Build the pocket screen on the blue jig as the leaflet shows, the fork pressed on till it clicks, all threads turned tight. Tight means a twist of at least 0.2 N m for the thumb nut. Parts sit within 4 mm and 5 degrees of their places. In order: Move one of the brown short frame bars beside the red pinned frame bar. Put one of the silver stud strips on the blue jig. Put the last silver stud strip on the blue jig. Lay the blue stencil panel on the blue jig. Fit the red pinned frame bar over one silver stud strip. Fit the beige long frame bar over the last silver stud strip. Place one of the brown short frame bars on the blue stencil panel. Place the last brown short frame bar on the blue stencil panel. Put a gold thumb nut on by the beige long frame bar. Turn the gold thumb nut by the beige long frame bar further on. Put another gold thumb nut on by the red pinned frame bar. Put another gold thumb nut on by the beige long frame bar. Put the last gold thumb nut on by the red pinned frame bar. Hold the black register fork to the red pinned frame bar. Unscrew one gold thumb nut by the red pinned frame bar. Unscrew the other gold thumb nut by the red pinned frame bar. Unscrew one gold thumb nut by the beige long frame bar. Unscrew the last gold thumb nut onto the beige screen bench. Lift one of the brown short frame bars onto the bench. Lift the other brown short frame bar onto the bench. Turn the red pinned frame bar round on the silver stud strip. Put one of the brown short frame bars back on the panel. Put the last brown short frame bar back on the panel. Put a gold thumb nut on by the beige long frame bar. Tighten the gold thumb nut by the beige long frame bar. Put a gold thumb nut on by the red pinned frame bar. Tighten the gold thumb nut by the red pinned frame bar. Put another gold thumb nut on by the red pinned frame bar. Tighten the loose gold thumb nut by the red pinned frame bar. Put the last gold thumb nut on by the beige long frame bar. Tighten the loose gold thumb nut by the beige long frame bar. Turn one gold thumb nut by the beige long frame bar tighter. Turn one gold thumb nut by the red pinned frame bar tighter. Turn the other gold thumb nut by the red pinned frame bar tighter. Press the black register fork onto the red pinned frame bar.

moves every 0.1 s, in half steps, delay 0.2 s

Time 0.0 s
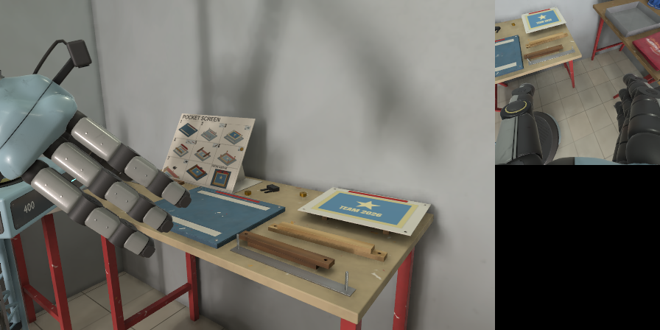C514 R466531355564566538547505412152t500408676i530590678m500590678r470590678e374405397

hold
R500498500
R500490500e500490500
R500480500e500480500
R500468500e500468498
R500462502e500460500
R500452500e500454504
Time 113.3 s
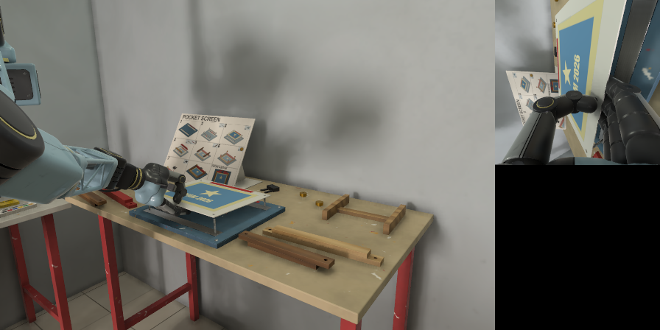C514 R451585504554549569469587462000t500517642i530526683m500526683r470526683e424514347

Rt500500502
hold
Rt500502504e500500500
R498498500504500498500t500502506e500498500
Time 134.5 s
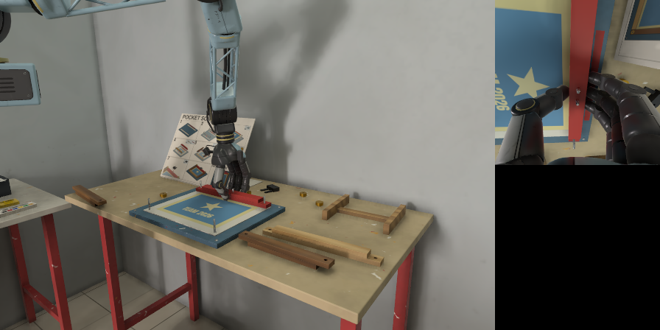C514 R482596544506600505561493579028t500474675i530525678m500525678r470524678e479442462

Rt500493501i500506500m500507500r500507500
Rt500492501m500505500r500506500
Rt500492501i500503500r500503500
Rt500492501r500501500
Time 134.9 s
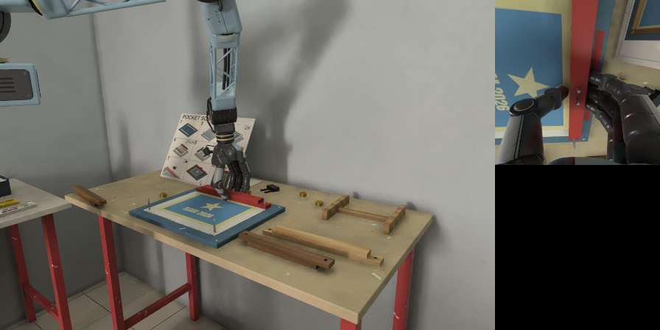C514 R482596543506600505561493579035t500471675i530529678m500529678r470528678e479442462

Rt500493501
hold
R500502500
Rt500496501
Ri500502500m500502500r500501500
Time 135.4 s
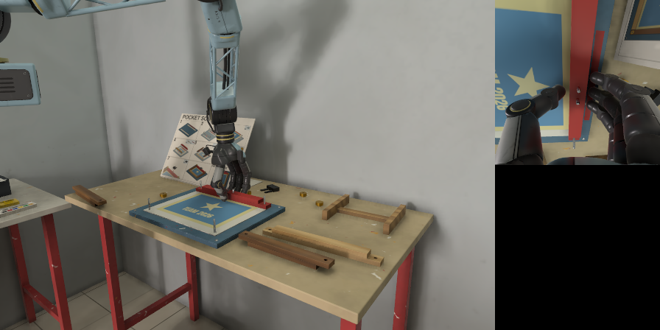C514 R482596544506600505561493579043t500465675i530530678m500530678r470531678e479441462

R500488498t500498501i500501500m500501500
R500470496
R512444483504512498500t500501501
R524430465506526497500t500503500
R536442448511540491500e491438439
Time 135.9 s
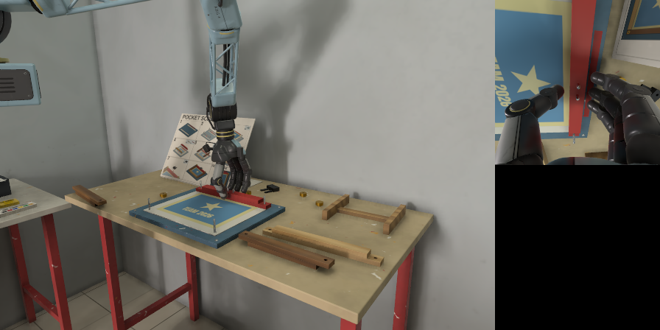C514 R483592543506600505562493578046t500463676i530531678m500531678r470531678e479439461

R537470442516544488500e501478420
R535492442520546484500e511522391
R537498444522548482500e512542379
R537500446524550483500e507546386
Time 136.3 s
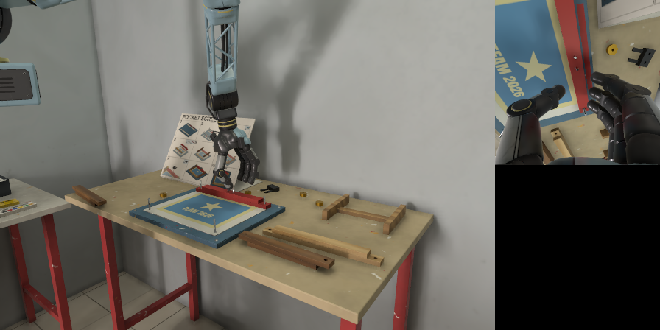C514 R489582533515598511580482558043t500465676i530531678m500531678r470531678e478429449

R534500450526552483500e503552390
R537502446528556483500e499570385
R539502442530560485500e492582376
R539502438531562490500e487576390
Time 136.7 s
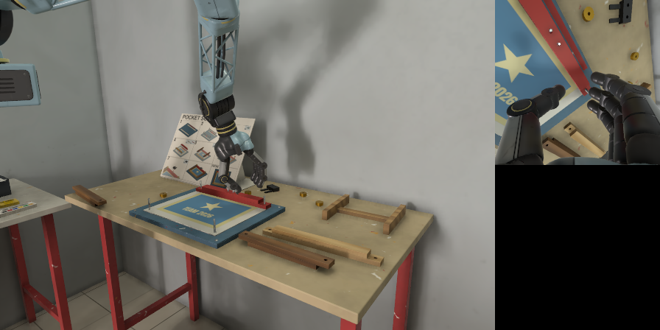C514 R497582523531593519591465522043t500465676i530531678m500531678r470531678e479438426

R539504442530564498500e483562407
R541500444528564503500e480556417
R541504444527564507500e475566419
R541502444527564509500e473564422
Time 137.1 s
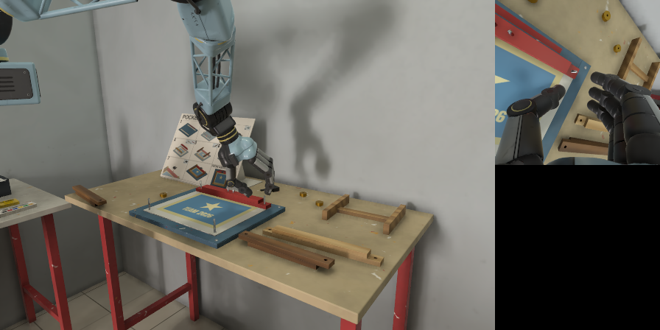C514 R506582511543588521589462474043t500465676i530531678m500531678r470531678e477452405

R539502444527564509500e470564428
R539500444527564509500e466562428
R541502444527564507500e466562434
R543500443527562507500e465558441
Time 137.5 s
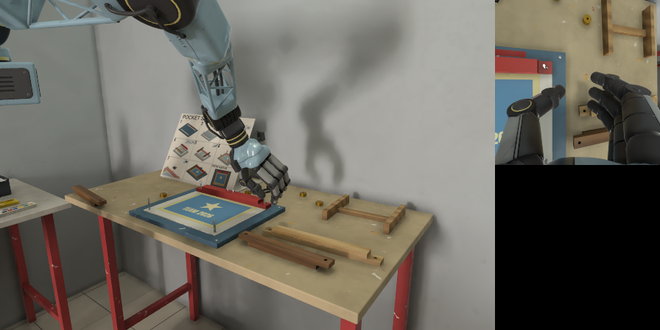C514 R514582500546587517569477431043t500465676i530531678m500531678r470531678e472464389

R541500444525562511500e468550450
R541498444522562519500e472540461
R543500445517562526500e482532478
R545500445515560530500
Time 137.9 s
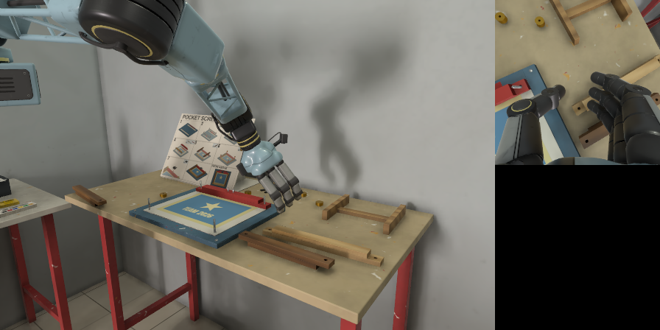C514 R523582488545588513533497406043t500465676i530531678m500531678r470531678e465475376

R545500445510558533500
R547496443508558537500e507504511
R549498443504556539500e512512521
R549502439502556538500
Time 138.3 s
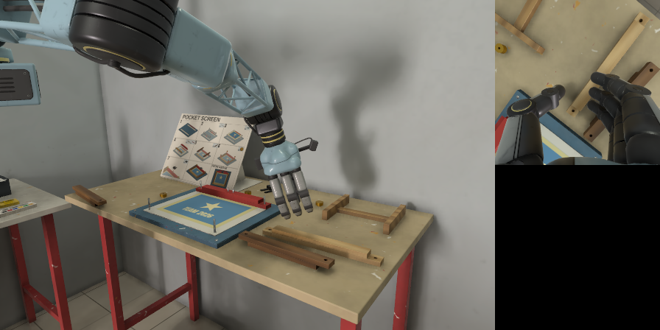C514 R531582476529596506490509401043t500465676i530531678m500531678r470531678e462480373

R545518445498550534500
R538538454497544526500
R526548471498532516500
R512546483499518506500
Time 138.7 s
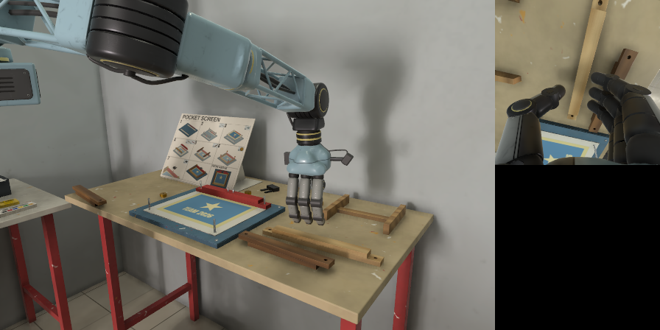C514 R540584465505600501453503412043t500465676i530531678m500531678r470531678e464483378

R503532494498506500500
R500514498498502498500
hold
hold
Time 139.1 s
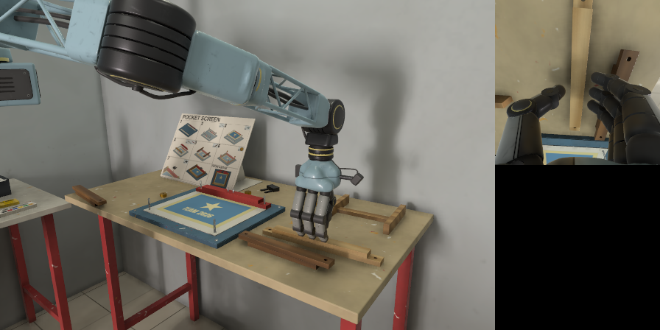C514 R543592461500600500443500418043t500465676i530531678m500531678r470531678e466488382

hold
R500516500
R500532500e497524506
R498540500
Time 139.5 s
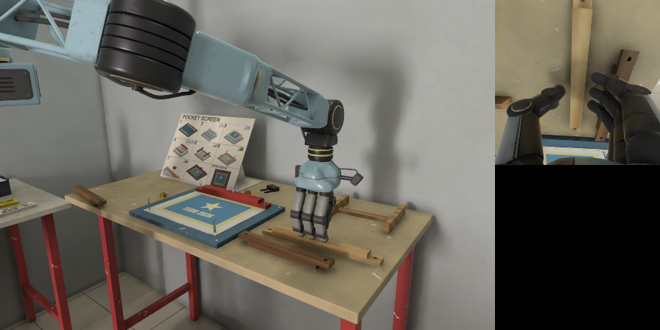C514 R543592461500600500442500418043t500465676i530531678m500531678r470531678e466488382

R498536502500498500500
R498520500
R500508500
hold
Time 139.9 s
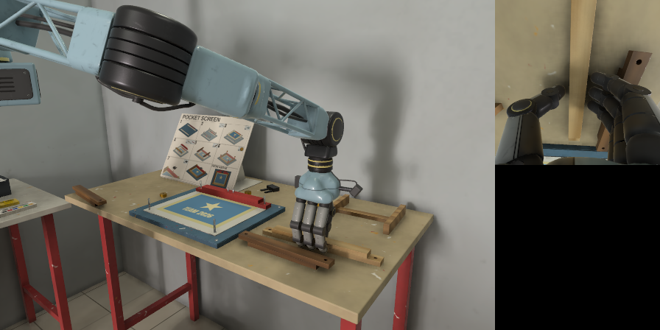C514 R542600461500600500443500418043t500466676i530531678m500531678r470531678e465493384

hold
Rt500502500i500499500m500498500r500498500
Rt500506500i500495500m500494500r500495500
Rt500509500i500492500m500491500r500491500
Rt500511500i500489500m500489500r500489500
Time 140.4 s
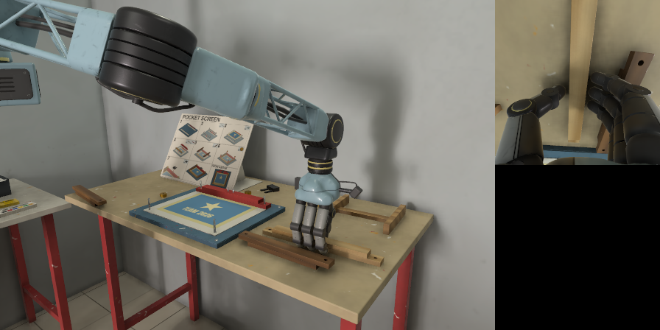C514 R543600461500600500443500418041t500466676i530531678m500531678r470531678e465493384

Rt500512500i500489500m500494500r500489500
Rt500501500i500495500m500499500r500495500
Rt500511496i500496498m500494498r500495498
Rt500522490i500490495m500488495r500490495
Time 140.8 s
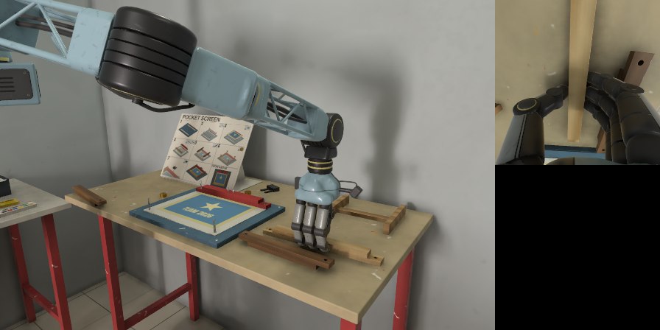C514 R543600461500600500443500418027t500473677i530523679m500523679r470522679e465493384

Rt500532485i500486494m500483494r500485494
Rr500485494
Ri500484495m500483494r500484494
hold
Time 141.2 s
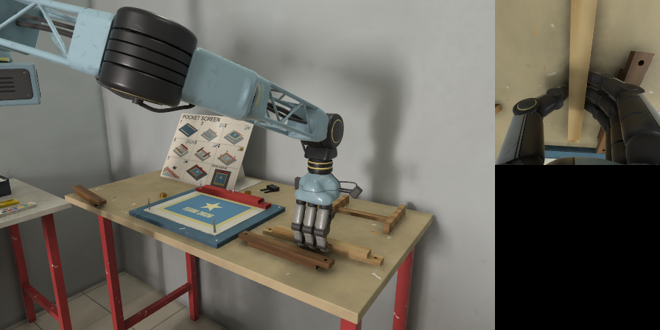C514 R543600461500600500443500418024t500475676i530523678m500522678r470522678e465493384

hold
R500480502
R498456502
R494422503
R481402506e495448471
R452406518500502500500e490454467
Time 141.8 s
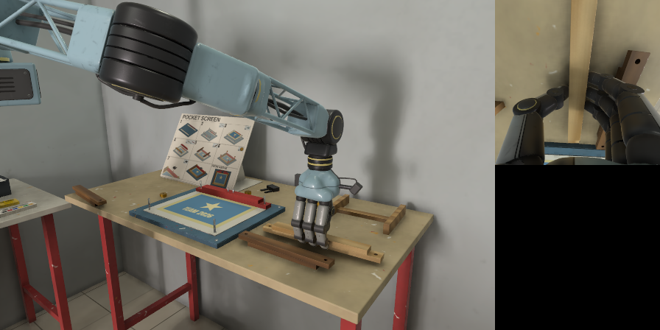C514 R542596461500600500443500418024t500475675i530523678m500522678r470522678e466490383

R418430533
R394460542
R384486547e487492476
R378500548500502502500e490504485
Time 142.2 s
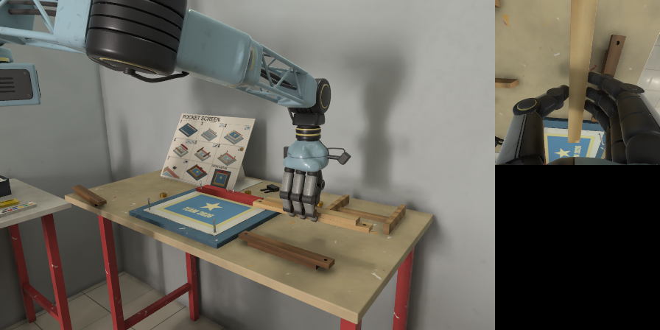C514 R533579465501600500442500418024t500475675i530523678m500522678r470522678e464481376

R378502548e491504487
R378498548500502502500e495508493
R378500548500502502500
R378500548
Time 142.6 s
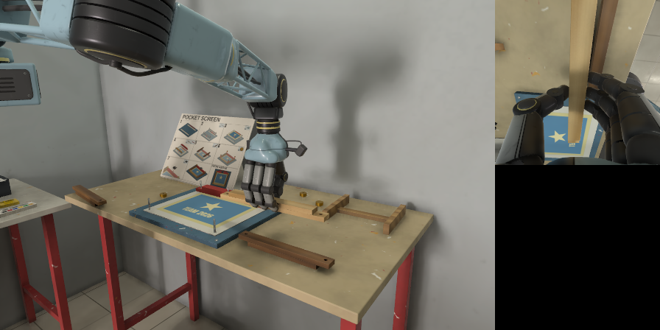C514 R509577474501600500441500419024t500475675i530523678m500522678r470522678e461480372

R378500548500502502500e507514513
R379500550502502502500e508522519
R379502550502502502500e511526525
R380500548500502502500e516524532
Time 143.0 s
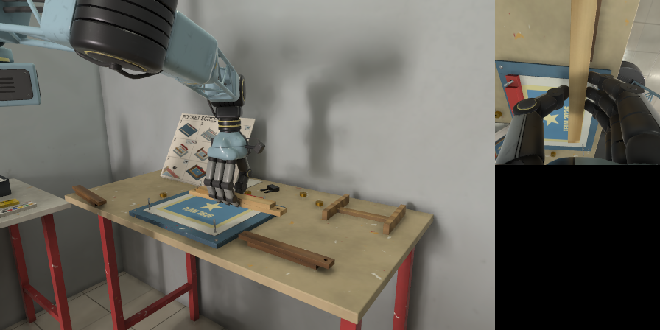C514 R485577484501600499440500420024t500475675i530523678m500522678r470522678e462481374

R380502546e519528543
R388508543500502502500e519532546
R405518539e517536546
R439530523e508536533
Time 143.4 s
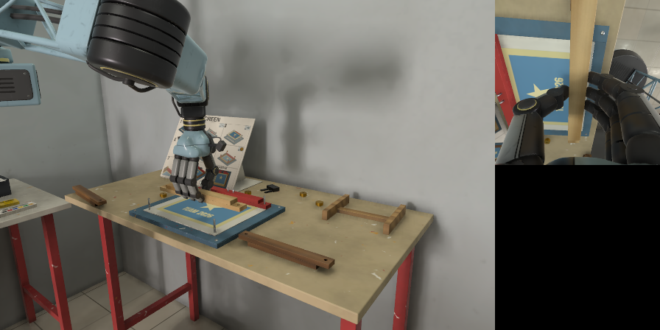C514 R460577493501600500439500421024t500475675i530523678m500522678r470522678e465486380

R471536511
R494524501
R500510500
hold
